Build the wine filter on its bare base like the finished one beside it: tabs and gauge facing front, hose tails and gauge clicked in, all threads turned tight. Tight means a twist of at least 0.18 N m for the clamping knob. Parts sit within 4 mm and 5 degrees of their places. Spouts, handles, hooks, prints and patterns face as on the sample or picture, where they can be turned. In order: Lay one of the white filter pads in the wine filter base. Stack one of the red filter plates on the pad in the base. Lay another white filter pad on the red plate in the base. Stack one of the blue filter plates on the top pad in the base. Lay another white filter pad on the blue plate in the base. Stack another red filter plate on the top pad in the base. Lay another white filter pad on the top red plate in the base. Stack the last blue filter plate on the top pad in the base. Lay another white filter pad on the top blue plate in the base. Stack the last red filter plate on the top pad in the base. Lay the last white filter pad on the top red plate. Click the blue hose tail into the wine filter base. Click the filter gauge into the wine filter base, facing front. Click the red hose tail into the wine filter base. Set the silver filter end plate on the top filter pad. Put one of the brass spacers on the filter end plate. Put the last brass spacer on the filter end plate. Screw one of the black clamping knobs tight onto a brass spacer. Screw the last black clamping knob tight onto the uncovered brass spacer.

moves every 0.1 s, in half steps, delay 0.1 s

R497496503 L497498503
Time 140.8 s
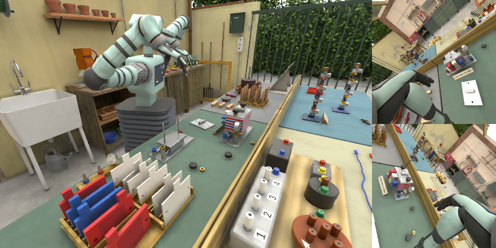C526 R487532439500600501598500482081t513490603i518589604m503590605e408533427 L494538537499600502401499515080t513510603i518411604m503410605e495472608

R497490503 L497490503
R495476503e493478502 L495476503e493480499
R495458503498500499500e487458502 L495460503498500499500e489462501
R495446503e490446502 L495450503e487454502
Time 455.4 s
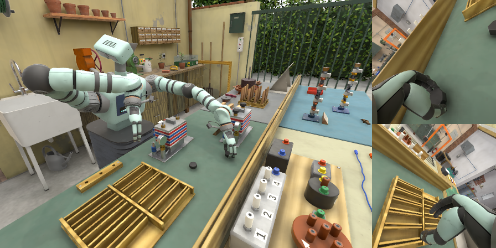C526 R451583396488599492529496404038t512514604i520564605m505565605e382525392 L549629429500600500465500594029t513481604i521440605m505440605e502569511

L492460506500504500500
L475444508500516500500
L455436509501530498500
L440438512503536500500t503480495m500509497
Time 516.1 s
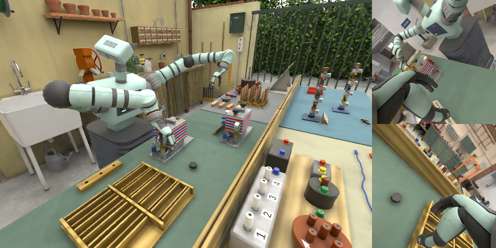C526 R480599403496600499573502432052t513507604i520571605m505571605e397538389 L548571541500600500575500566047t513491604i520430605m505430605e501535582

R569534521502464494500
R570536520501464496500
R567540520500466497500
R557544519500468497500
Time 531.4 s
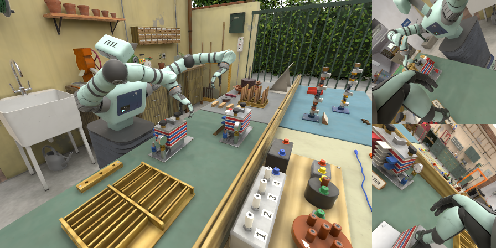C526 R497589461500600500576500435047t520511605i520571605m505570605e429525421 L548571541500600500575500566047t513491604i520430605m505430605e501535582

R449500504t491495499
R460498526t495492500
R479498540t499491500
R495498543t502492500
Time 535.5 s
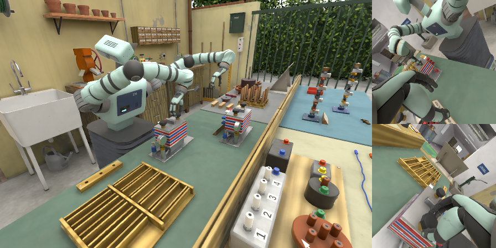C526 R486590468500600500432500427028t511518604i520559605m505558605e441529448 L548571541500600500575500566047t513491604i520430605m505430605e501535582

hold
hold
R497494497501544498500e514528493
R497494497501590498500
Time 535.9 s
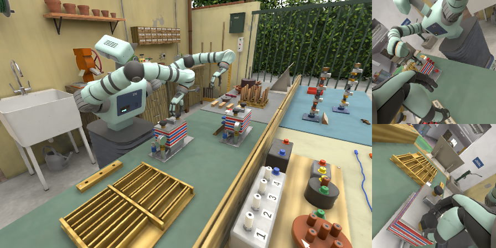C526 R485590468500600500427500432027t511518604i521559605m505558605e441529448 L548571541500600500575500566047t513491604i520430605m505430605e500535582

R495494496500606500500
R495494496500600500500e507532467
R495494496500562500500
R494494498501522498500
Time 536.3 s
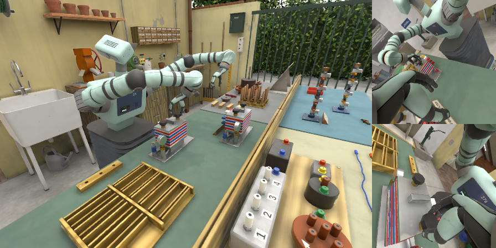C526 R486590468499600500400499500027t511519604i521559605m504558605e444539441 L548571541500600500575500566047t513491604i520430605m505430605e500535582

hold
hold
R494494498498546499500t508534486m500484494
R494494498500592497500
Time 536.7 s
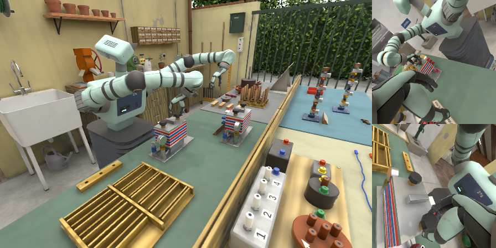C526 R486590468500600500400500507027t511519604i521559605m504558605e444539440 L548571541500600500575500566047t513491604i520430605m505430605e500535582

R494496495501606498500
R494494495501600498500
R495494496503564500500
R494494498503524500500
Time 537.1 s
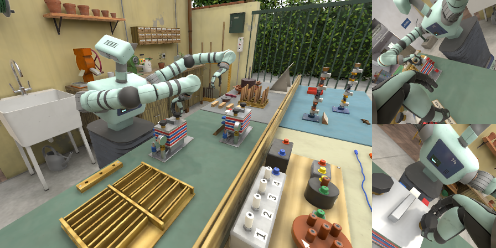C526 R486590468499600500432500573027t512519604i521559605m504558605e440552419 L548571541500600500575500566047t513491604i520430605m505430605e500535582

hold
hold
R493494496498546499500
R493496496498592499500e464556431
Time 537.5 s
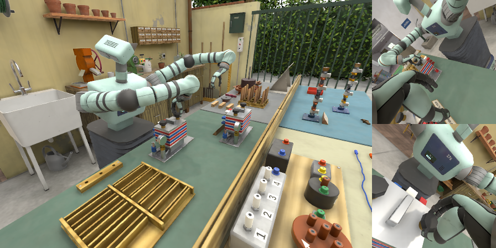C526 R486590468499600500444500583027t513519604i521559605m504558605e438555415 L548571541500600500575500566047t513491604i520430605m505430605e500535582

R493496496500606497500e456560429
R493494496501600498500e455546441
R494494498501562498500t506534486i497482494
R493494499501522498500
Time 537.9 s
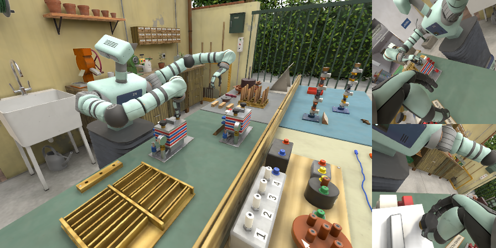C526 R486590468500600500507500600027t512519604i521559605m504558605e430565403 L548571541500600500575500566047t513491604i520430605m505430605e500534582

hold
hold
R493494499498546499500
R493494499498590499500
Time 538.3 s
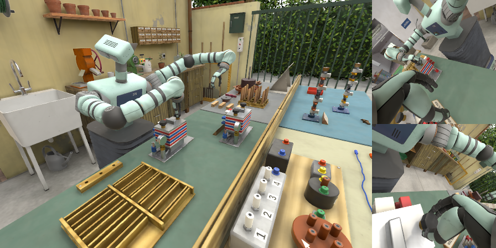C526 R486590468500600500523500597027t512519604i520559605m504558605e427566401 L548571541500600500575500566047t513491604i520430605m505430605e500534582

R493494499500596500500
R493494499500590500500e488506487
R493494499500568500500e502530501
R494494500501532498500
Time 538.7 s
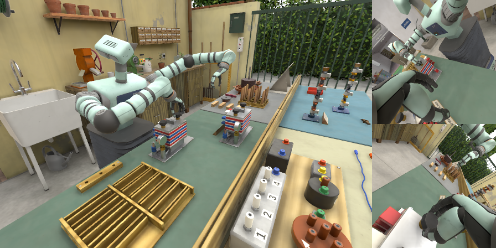C526 R486590468499600500576500564027t511519604i520560605m504559605e424569398 L548571541500600500575500566047t513491604i520430605m505430605e500535582

hold
R494494500498502499500
hold
hold
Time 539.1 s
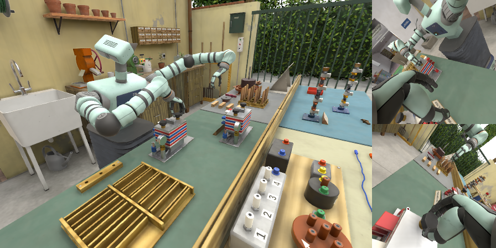C526 R486590468500600500579499561027t511519604i520560605m504559605e424570398 L548571541500600500575500566047t513491604i520430605m505430605e500535582

R494494500497528500500e527582536
R496494499497558500500e544628569
R496492499502558501500e535590564
R496492499502534501500e517534533
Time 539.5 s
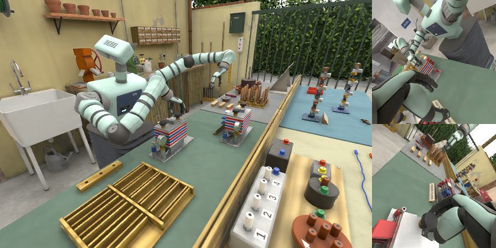C526 R486590468500600500594500535027t512520604i520560605m505559605e430588408 L548571541500600500575500566047t513491604i520430605m505430605e500535582

hold
hold
hold
R494488500498500499500t506527490i497484495m500487495
R494486500t502511498i499494499m500495499
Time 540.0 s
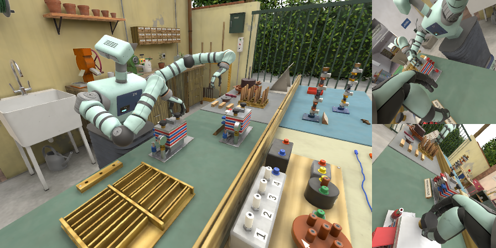C526 R486590468500600500595500530027t512520604i520560605m505559605e431588409 L548571541500600500575500566047t513491604i520430605m505430605e500535582

Rt500499500i500501500m500501500
hold
R494490500500498500500t500499500i500501500m500501500
R496492499500490500500t500499499i500501499m500501499
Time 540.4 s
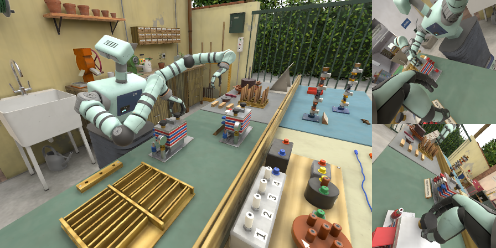C526 R485590468500600500595500531033t512517604i521563606m505562606e431588409 L548571541500600500575500566047t513491604i520430605m505430605e500535582

R496494499500458500500t500495500i500503500m500503499
R496496499500426500500t501491499i499509499m500509498
R497498500500408500500t501491500i499511499m501511498
R497498500500404500500t501494500i499506500m501508499
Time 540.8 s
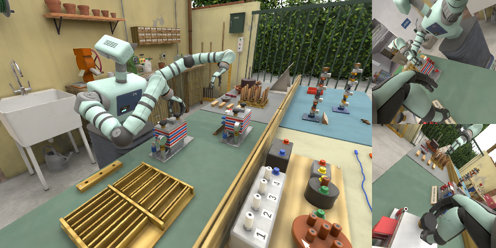C526 R485589468500600499581501558040t512513604i521567606m504566606e430590409 L548571541500600500575500566047t513491604i520430605m505430605e501535582

R497496500500404500500i500500501m501501500
R497496500500404500500i500497501e521462512
R497498500500404500500
R497496500500402500500t500501500
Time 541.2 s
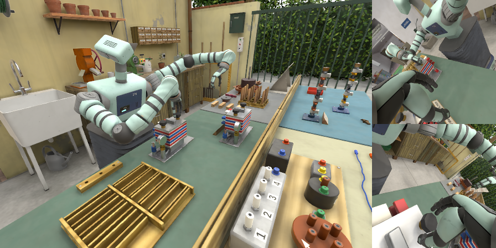C526 R485589468500600500512500599052t513507604i520571606m506571605e434581411 L548571541500600500575500566047t513491604i520430605m505430605e500535582

R497496497498402499500
R497496497498404499500
R497496500500404500500
R496496502500402500500
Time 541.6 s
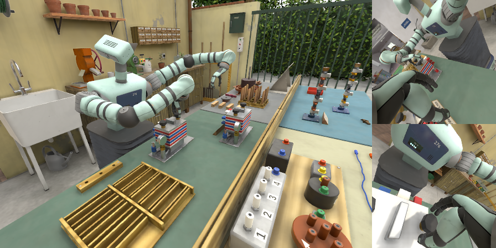C526 R485589467500600499449500586050t513508604i520571606m506571605e439567416 L548571541500600500575500566047t513491604i520430605m505430605e500535582

R497496500498402499500
R496496502498402499500
R494496500501402498500e509414591
R496498499500402500500
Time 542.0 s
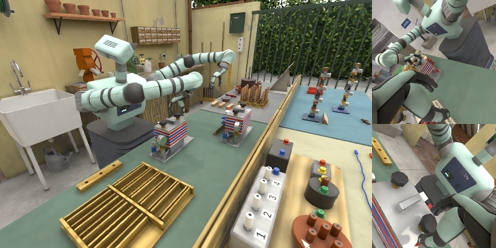C526 R485589468500600500402500519050t513508604i520571606m506571605e444542437 L548571541500600500575500566047t513491604i520430605m505430605e501535582

R495498496498404499500
R495496496500410500500
R496498499500442500500
hold
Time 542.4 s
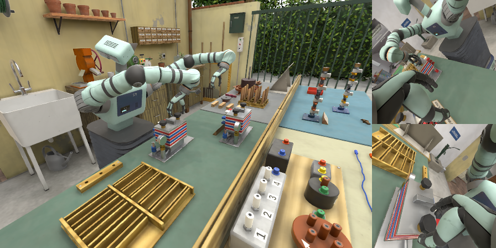C526 R485589468500600500411500454050t513508604i520571606m506571605e442532447 L548571541500600500575500566047t513491604i520430605m505430605e501535582

hold
R496498499500500500500
R496498499
hold
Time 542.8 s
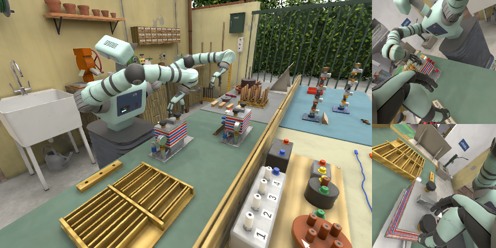C526 R485589468500600500413500450050t513508604i520571606m506571605e442532447 L548571541500600500575500566047t513491604i520430605m505430605e501535582

hold
hold
R494498498
hold
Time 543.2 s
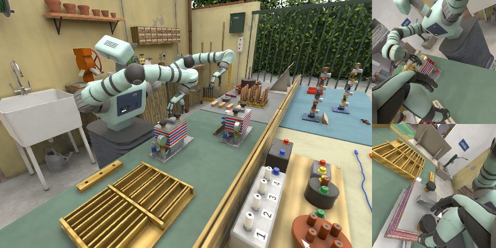C526 R485589468500600500413500450050t513508604i520571606m506571605e442532447 L548571541500600500575500566047t513491604i520430605m505430605e501535582

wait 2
Rt500506500i500497499m500495500
hold
R496498499i500496499m500495500
Rt500504500i500495500m500495500
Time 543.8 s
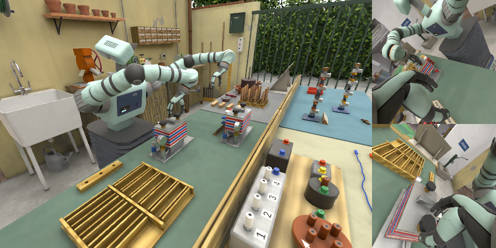C526 R485589467500600500413500450044t513512604i520568605m506568605e442532446 L548571541500600500575500566047t513491604i520430605m505430605e501535582

Rt500499500i500495500m500495500
Ri500496500m500495500
Ri500496500m500496500
Ri500496500m500496500
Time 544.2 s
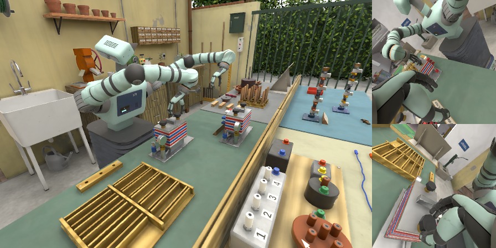C526 R485589467500600500413500450037t513512604i520563605m505561605e442532446 L548571541500600500575500566047t513491604i520430605m505430605e501535582

Ri500496500m500496500
Ri500496500m500496500
Ri500496500m500501500
Ri500499500
Rt501514498i499496499m500494498
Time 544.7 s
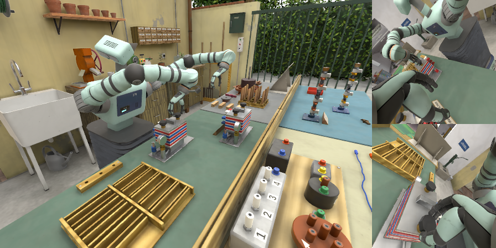C526 R485589467500600500413500451035t513511604i520558605m506559605e442532446 L548571541500600500575500566047t513491604i520430605m505430605e501535582

Rt502526494i499490497m499487496
Rt501522495m499489496
Rt501522495i499490497m499489496
R496500499t501523495i499489497m500489496
R496502502
R496502502500524500500t502525494m500488496
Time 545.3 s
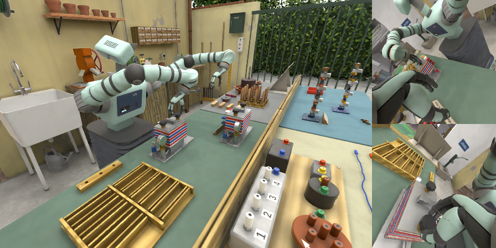C526 R485589467500600500413500451030t513515604i520557605m505558605e442532446 L548571541500600500575500566047t513491604i520430605m505430605e501535582

R497502500500568500500t502528492i498487496m500486495
R497504500501598498500t503531490i497485496m499485494
R496504499501606498500t505532489i497485495m499483493
R496502499502586501500
